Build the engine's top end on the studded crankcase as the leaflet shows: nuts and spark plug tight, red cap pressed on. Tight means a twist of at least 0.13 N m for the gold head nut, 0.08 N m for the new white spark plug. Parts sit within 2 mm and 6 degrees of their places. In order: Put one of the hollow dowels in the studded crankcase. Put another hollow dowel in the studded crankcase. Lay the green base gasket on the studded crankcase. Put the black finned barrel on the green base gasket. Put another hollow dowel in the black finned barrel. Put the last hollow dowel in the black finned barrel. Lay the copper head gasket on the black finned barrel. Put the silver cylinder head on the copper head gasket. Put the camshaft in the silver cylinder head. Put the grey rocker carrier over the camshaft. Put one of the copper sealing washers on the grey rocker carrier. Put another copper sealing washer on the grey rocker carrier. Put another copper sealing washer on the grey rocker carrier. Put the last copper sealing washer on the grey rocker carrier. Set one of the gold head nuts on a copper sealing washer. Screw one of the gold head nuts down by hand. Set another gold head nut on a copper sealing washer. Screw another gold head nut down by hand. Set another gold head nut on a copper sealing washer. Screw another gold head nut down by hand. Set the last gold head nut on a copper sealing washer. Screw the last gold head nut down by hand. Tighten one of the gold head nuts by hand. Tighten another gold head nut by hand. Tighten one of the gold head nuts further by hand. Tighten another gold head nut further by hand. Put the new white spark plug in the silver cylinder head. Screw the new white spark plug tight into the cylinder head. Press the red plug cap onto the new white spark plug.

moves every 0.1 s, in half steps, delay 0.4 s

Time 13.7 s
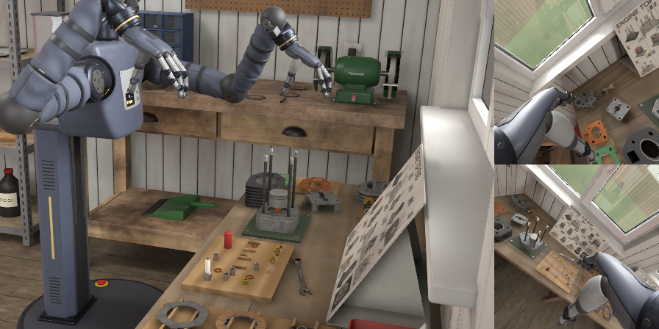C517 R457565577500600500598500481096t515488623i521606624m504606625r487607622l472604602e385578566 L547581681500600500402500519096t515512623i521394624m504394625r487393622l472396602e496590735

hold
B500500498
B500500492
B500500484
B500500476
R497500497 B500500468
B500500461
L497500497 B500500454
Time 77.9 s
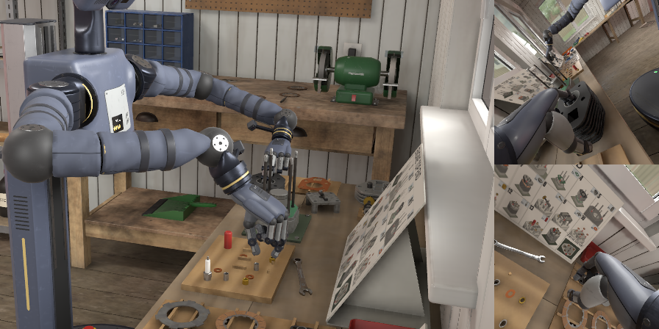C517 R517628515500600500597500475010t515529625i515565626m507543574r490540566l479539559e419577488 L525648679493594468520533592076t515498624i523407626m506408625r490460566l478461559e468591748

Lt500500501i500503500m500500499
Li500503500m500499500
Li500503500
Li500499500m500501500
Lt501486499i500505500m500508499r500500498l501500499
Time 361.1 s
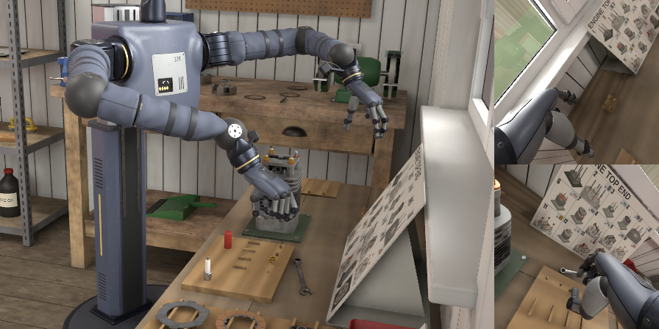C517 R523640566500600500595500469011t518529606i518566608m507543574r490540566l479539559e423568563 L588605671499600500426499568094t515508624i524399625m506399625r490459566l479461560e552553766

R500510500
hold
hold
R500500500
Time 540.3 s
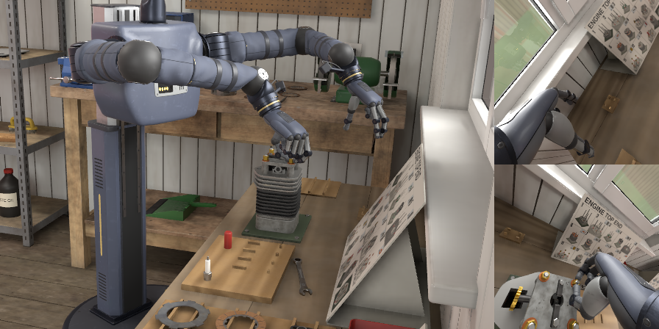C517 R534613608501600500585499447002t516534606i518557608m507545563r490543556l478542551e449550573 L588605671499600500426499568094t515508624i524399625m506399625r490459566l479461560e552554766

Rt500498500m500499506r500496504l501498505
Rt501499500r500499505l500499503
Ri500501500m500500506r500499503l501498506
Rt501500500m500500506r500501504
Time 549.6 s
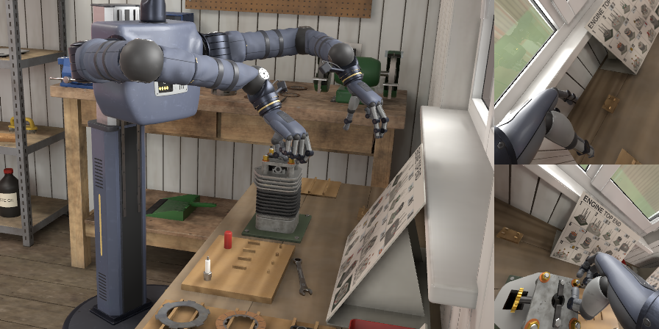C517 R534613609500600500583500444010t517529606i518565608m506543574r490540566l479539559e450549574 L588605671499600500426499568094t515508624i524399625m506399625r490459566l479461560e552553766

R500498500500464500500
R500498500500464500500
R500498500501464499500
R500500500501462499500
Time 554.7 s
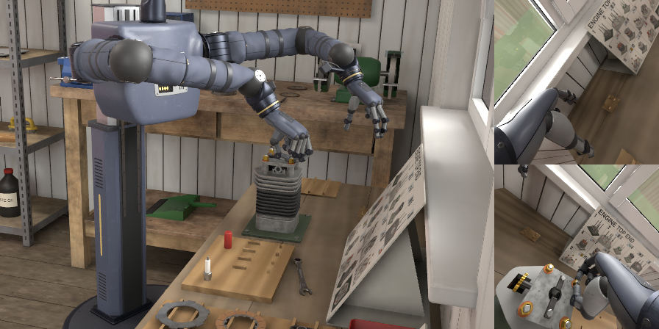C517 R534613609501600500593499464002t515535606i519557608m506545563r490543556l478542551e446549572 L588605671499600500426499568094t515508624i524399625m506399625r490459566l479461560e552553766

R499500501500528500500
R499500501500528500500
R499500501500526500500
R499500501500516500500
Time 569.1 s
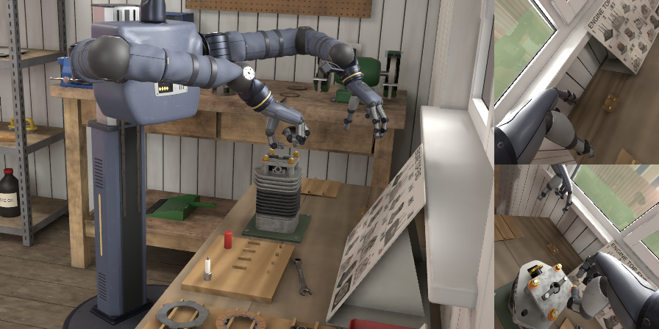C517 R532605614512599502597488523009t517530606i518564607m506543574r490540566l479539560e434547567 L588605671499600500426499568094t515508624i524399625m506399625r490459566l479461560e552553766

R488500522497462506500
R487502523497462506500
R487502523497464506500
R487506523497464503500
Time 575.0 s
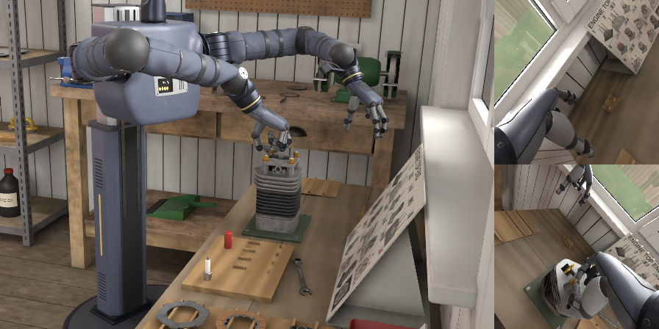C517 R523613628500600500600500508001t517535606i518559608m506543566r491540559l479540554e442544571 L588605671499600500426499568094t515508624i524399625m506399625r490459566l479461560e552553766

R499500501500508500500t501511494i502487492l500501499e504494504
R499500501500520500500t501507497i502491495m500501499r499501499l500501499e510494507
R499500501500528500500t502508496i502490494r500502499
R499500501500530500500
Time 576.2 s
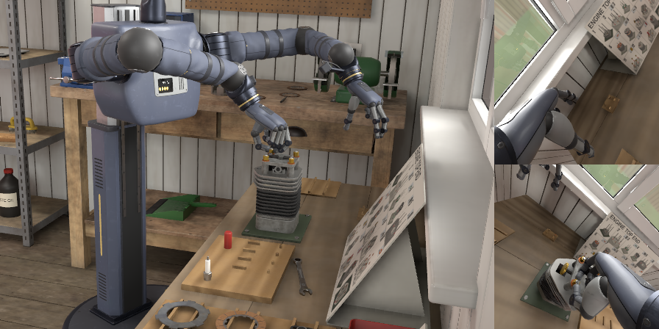C517 R523613628501600500594499466001t516535606i519558608m506545563r490543555l478542550e449543576 L588605671499600500426499568094t515508624i524399625m506399625r490459566l479461560e552554766

R499500501500530500500
R499500501500530500500
R499500501500524500500
R499500501500512500500
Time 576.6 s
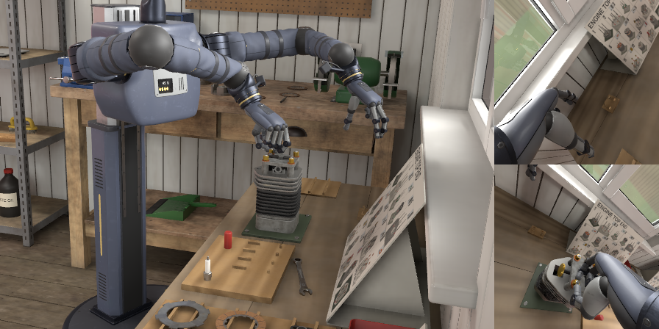C517 R523613628501600500583499444001t515535606i519558608m506545563r490543555l478542550e455543579 L589605671499600500426499568094t515508624i524399625m506399625r490459566l479461560e552554766

hold
hold
hold
hold
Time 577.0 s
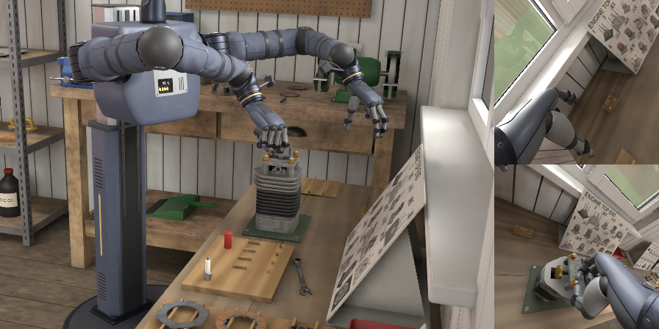C517 R523613628501600500573499432001t514535606i519558608m506545563r490543555l478542550e458543582 L589605671499600500426499568094t515508624i524399625m506399625r490459566l479461560e552554766

Rt508518489
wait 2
Rt504510495i501490494
Rt499500500i500499500
Rt500498500i500501500
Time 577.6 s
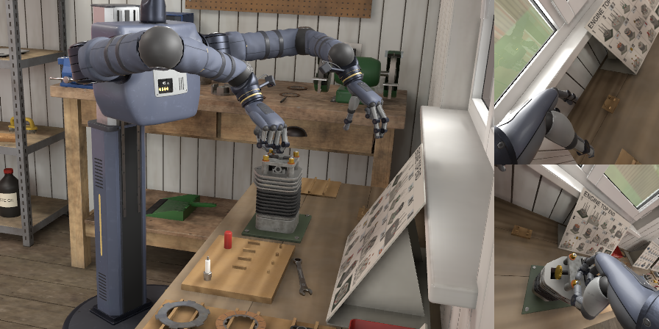C517 R523613628501600500573499432001t514535606i519558608m506545563r490543555l478542550e458543582 L588605671499600500426499568094t515508624i524399625m506399625r490459566l479461560e552554766

Rt500497500i500503500
R500500500t500496500i500504500
Rt501495501i500506500m500499503r500499502l500499501
Rt502497501i499504500m500499507r500498506l501498505
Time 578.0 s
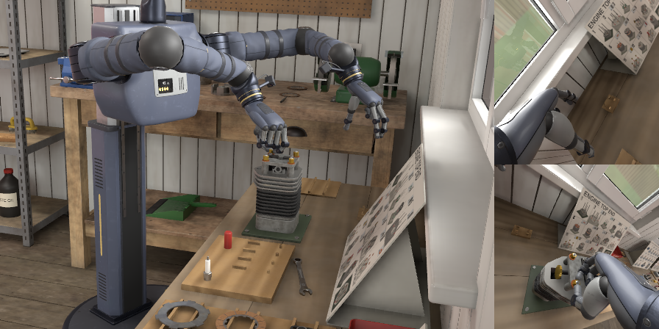C517 R523613628501600500573499432002t513535606i518559608m506545563r490543555l478542550e458543582 L588605671499600500426499568094t515508624i524399625m506399625r490459566l479461560e552554766

Rt503499500m500499509r500499504l500499504
Rr500497504l501498504
Rt502500500m500500505r500499505l500499504
Rm500500502l501499504
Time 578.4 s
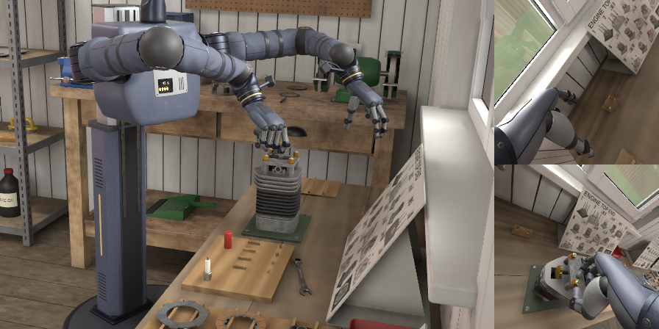C517 R523613628501600500573499431010t515530607i518564608m506544566r490542558l478541552e458543582 L588605671499600500426499568094t515508624i524399625m506399625r490459566l479461560e552554766

Rm500500502
Rr500500502l500500502
Rl500500501
hold
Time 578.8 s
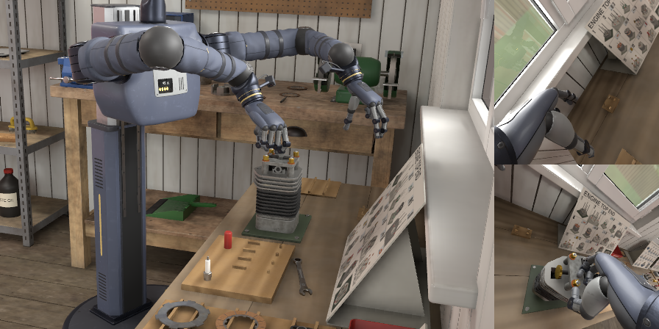C517 R523613628501600500573499431010t517530606i517565608m506543573r490540564l479539558e458543582 L588605671499600500426499568094t515508624i524399625m506399625r490459566l479461560e552554766

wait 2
R500482500
R504464498500498500500
R522460493500486500500
R545466486500474500500e490484496
R556484483499470501500e496492499
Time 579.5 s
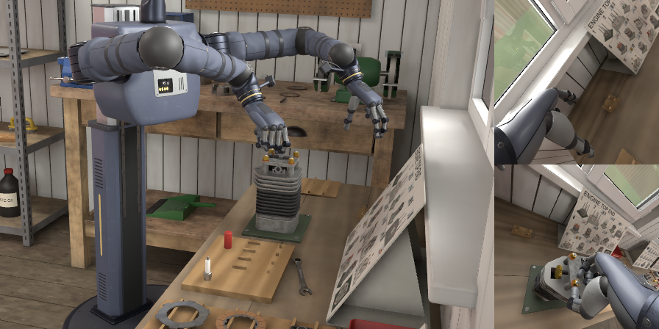C517 R523612628501600500573499431010t518529607i517565608m506543574r490540566l479539559e458542582 L588605671499600500426499568094t515508624i524399625m506399625r490459566l479461560e552554766

R556502483500470500500
R543514488500474500500
R528518490500484500500
R512514495501492499500
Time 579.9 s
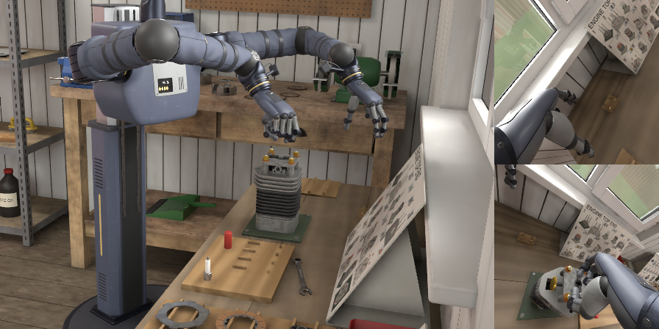C517 R531605626500600499583499444010t518529607i517565608m506543574r490540566l479539559e456539582 L588605671499600500426499568094t515508624i524399625m506399625r490459566l479461560e552553766

hold
hold
hold
R500510503
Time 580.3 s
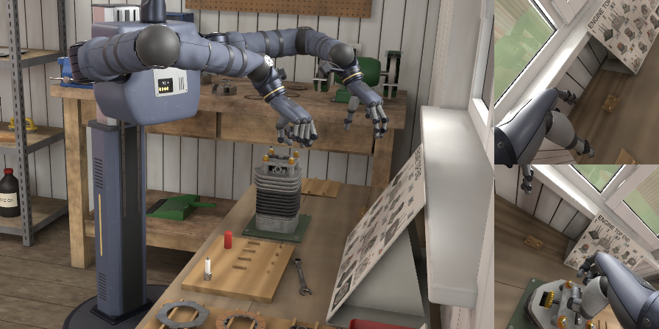C517 R538608624500600500590500456010t518529607i517565608m506543574r490540566l479539559e457543581 L588605671499600500426499568094t515508624i524399625m506399625r490459566l479461560e552554766

R500520506
R500524503
R500522500
R500512500
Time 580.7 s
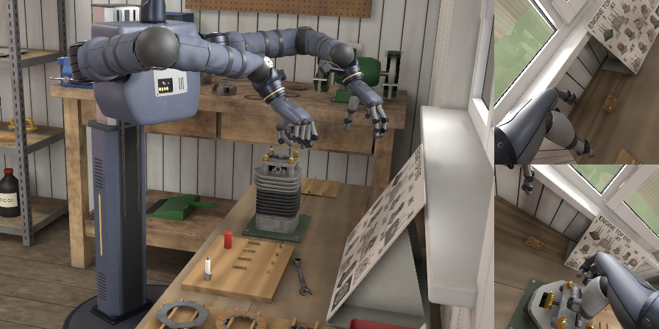C517 R538609624501600500590499456010t518529607i517565608m506543574r490540566l479539559e457544581 L588605671499600500426499568094t515508624i524399625m506399625r490459566l479461560e552554766

hold
hold
Rt500505500i501495500
hold
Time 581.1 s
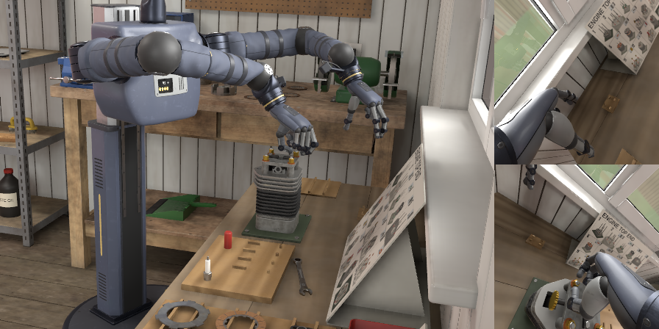C517 R538613624501600500590499456010t518529607i517565608m506543574r490540566l479539559e458546581 L588605671499600500426499568094t515508624i524399625m506399625r490459566l479461560e552554766

Ri501495500
Ri500495500
Rt500497500i500495500
Rt500500498i500497498
Rt501508495i502491494m500500498r500501498l500501498
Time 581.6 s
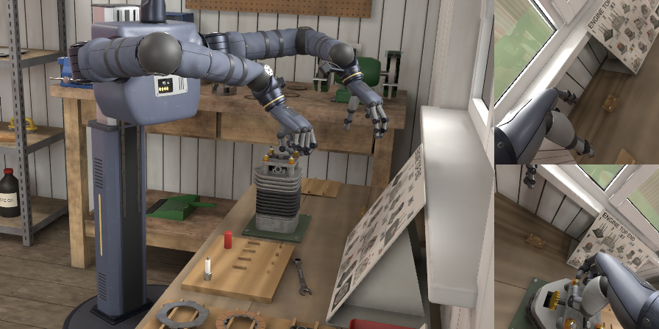C517 R538613624501600500590499456004t518533607i518560608m506543574r490540566l479539559e458546581 L588605671499600500426499568094t515508624i524399625m506399625r490459566l479461560e552554766

R497502500t502515492i503486490m500500497r500500497l501500497
Rt502517491i504483489m500500497l501500497
Rt501513493i503485491m500500497r500500497l501501497
Rt501514493m500500497r500500497l501500498
Rt502516491i504483489m500500497l500500498
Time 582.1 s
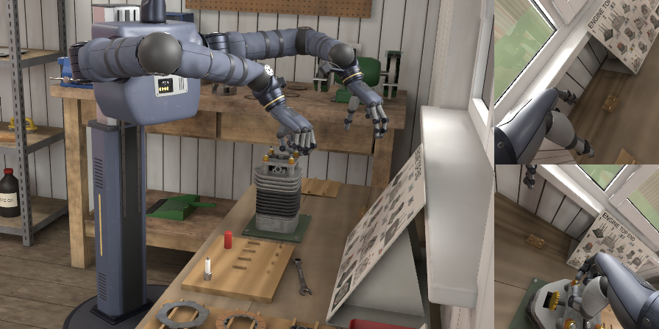C517 R538613624501600500590499456002t518534605i518558608m506543573r490541565l478539558e458546581 L589605671499600500426499568094t515508624i524399625m506399625r490459566l479461560e552554766

Rt502518490i504481487m500500497r500500497l500500498
Rm500500497l500500498
Rm500500497r500501497l500501498
Rm500500497l500501498
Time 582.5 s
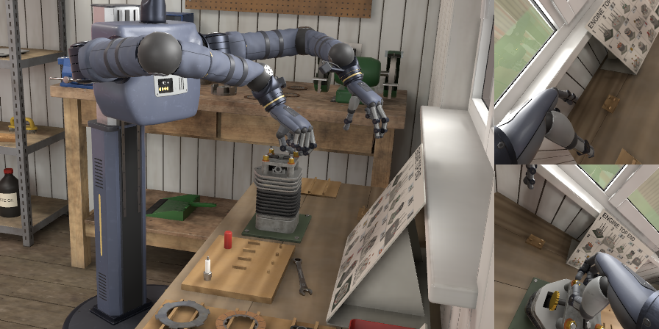C517 R538613624501600500590499456002t518534606i518558608m506543569r490540561l479540555e458546581 L589605671499600500426499568094t515508624i524399625m506399625r490459566l479461560e552554766

hold
Rm500501498r499501499l500501499
hold
R499500501501506501500
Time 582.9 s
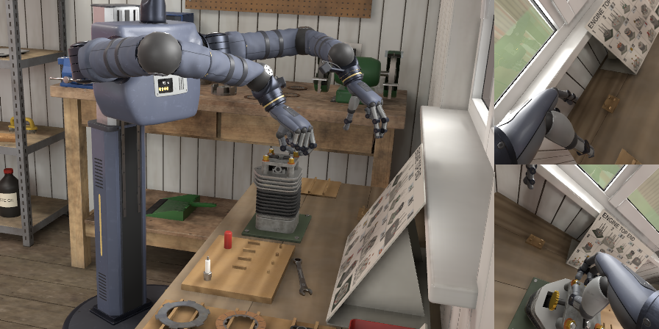C517 R538613624501600500590499456001t518535606i519559608m506543565r491541558l479540553e458546581 L588605671499600500426499568094t515508624i524399625m506399625r490459566l479461560e552554766

R499500501501520501500m500501500r500501499
R499502501500528500500
R499502501500530500500e521496519
R499502501500532500500
R497502500499532501500
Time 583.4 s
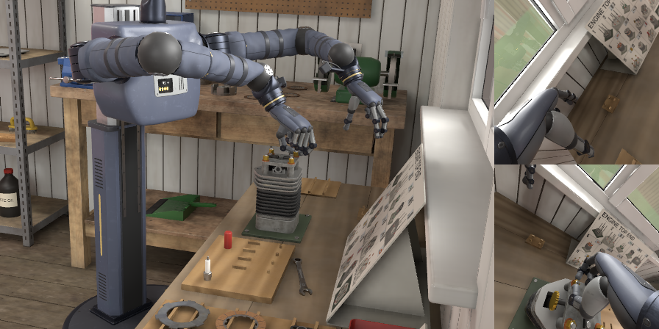C517 R538613624500600500588500452002t518535606i519559608m506544563r490542557l478541551e459546582 L588605671499600500426499568094t515508624i524399625m506399625r490459566l479461560e552554766

R497500500499530501500
R499500501500532500500
R499500501500532500500
R499500501500530500500e520498523
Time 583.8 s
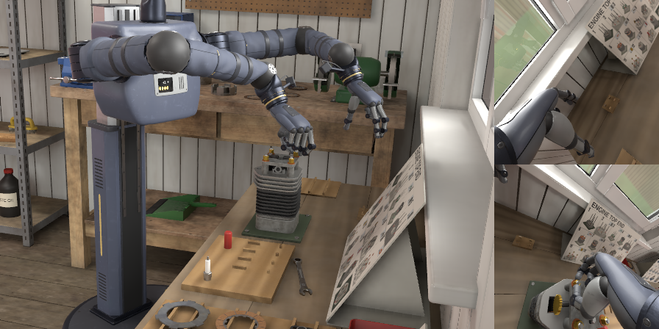C517 R538613625500600500574500433002t515535606i519558608m506545563r490542556l478541551e464546586 L588605671499600500426499568094t515508624i524399625m506399625r490459566l479461560e552553766

R499500501500530500500
R499500501500532500500t506517489r500501500
R499500501500532500500
R499500501500532500500
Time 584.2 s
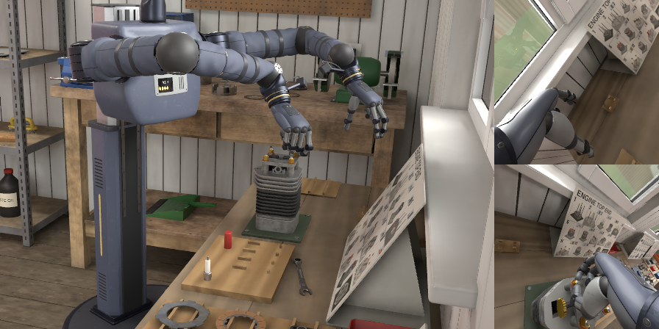C517 R538613624500600500556500417001t515535606i519558608m506545563r490542556l478541551e468546591 L588605671499600500426499568094t515508624i524399625m506399625r490459566l479461560e552553766

R497500503500524500500
hold
Rt508517490i503482488
hold
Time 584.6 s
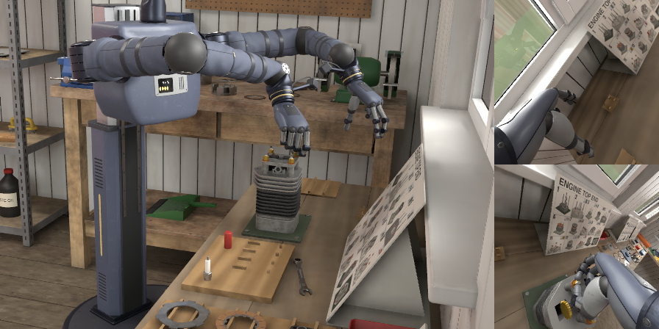C517 R538613624500600500535500406001t514535606i519557608m506545563r490543556l478541551e472548595 L589605671499600500426499568094t515508624i524399625m506399625r490459566l479461560e552553766

hold
hold
hold
hold
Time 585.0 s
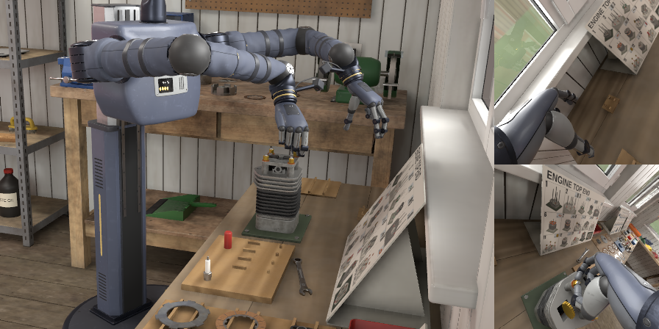C517 R538613624500600500528499404001t514535606i519558608m506545563r490543556l478541551e472548596 L589605671499600500426499568094t515508624i524399625m506399625r490459566l479461560e552553766

R499500501500500500500
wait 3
Rt505511494i502488493
Rt501502499i500498499
Rt500499500i500501500
Rt499497500i499503500
Rt500495501i500504500
Rt500494501i499506500m500499502r500499501l500499501
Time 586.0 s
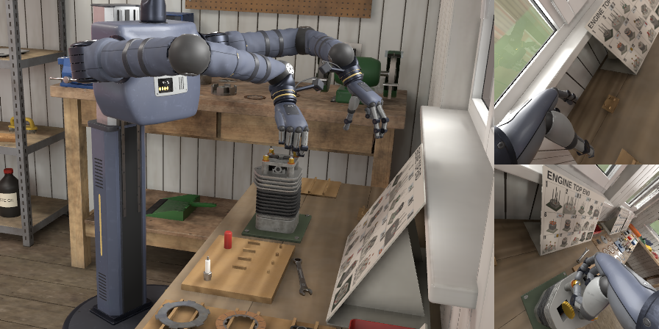C517 R538613624500600499529499404001t515535606i520558608m506545563r490543556l478541551e472548596 L588605671499600500426499568094t515508624i524399625m506399625r490459566l479461560e552553766

Rt502497500m500499505r500500503l500499504
Rt502499500m500498507r500499504l500499503
Ri499500500m500499507r500499503l501499506
Rt501500500m500500506r500497504
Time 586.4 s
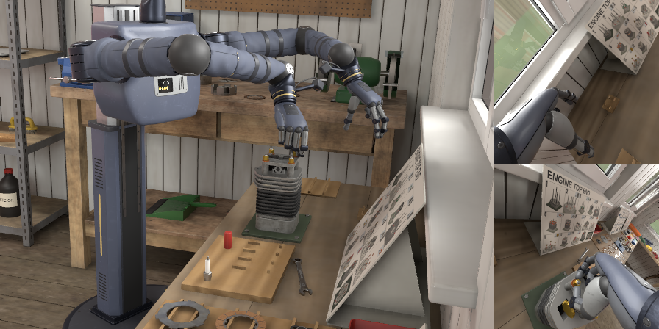C517 R538613625500600499528499404008t515530606i519562608m506545563r490543556l478541551e472548596 L588605671499600500426499568094t515508624i524399625m506399625r490459566l479461560e552553766

Rr500498504
Rr500498503l500500502
Rm500500501r500500502
Rr500500502
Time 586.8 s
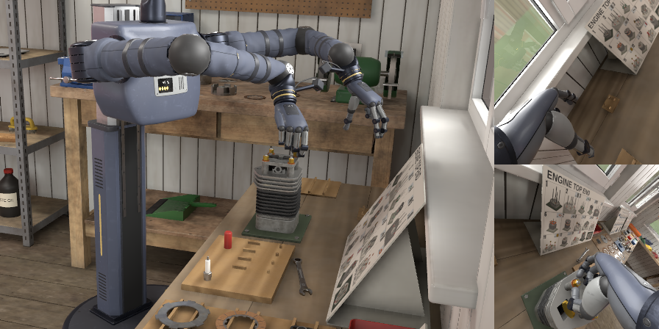C517 R538613625500600500528499404010t517529606i517565608m506543572r490541561l479540557e472548596 L588605671499600500426499568094t515508624i524399625m506399625r490459566l479461560e552553766

hold
Rr500501501
Rr500501501
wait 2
R500500500500496500500
R500500500500490500500
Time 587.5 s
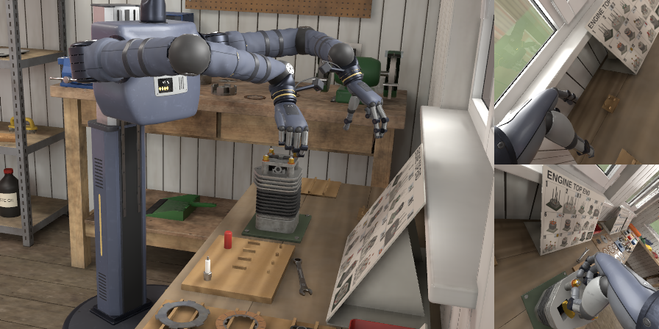C517 R538613625500600499528499404010t517529606i517565608m506543574r490540566l479540559e472548596 L588605671499600500426499568094t515508624i524399625m506399625r490459566l479461560e552553766

R499500499500480500500
R499500499500472500500
R499500499500468500500
R499498499500466500500
R500498500500466500500
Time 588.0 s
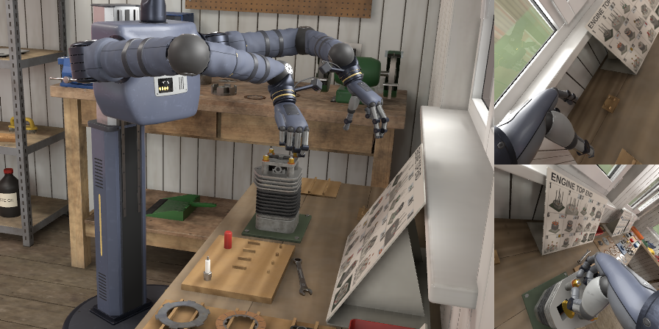C517 R538613625500600499536499407010t517529606i517565608m506543574r490540566l479540559e471548594 L589605671499600500426499568094t515508624i524399625m506399625r490459566l479461560e552553766

R500500500501466499500
R500500500501466499500e476494476
R499500499500468500500
R499498499500470500500
